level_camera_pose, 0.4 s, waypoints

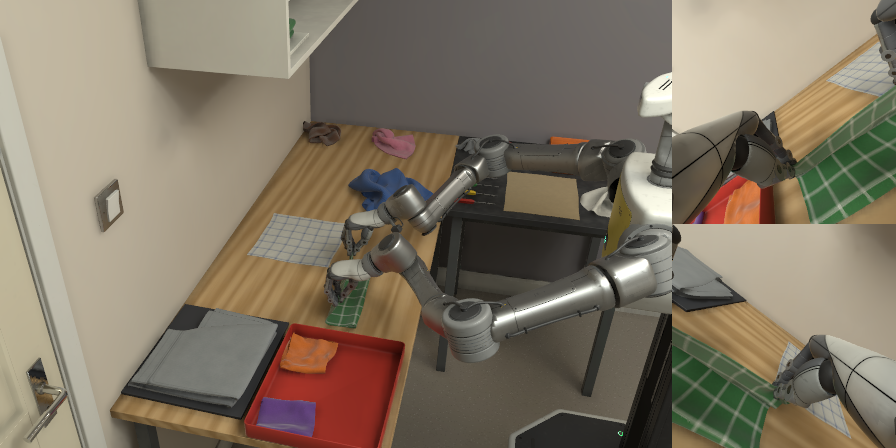R 50 1108 1641, -20 98 5, -95 -21 24, 0, tips 18 47 135, 25 56 136, 7 55 136, -11 51 131. L 7 1109 1424, -20 98 5, 95 21 -24, 0, tips 17 -43 135, 26 -52 135, 9 -54 137, -11 -51 132. Base. Camera 1195, 0 53 85, 100 0 0
R512777660480598505405479524000t500500500i500500500m500500500r500500500 L502777606480598505595521476000t500500500i500500500m500500500r500500500 B500500500

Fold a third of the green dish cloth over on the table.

R516781659470595507408469523000t503529486i495479491m499491495 L505781605469595508592532477000t504469486i494517493m497512493
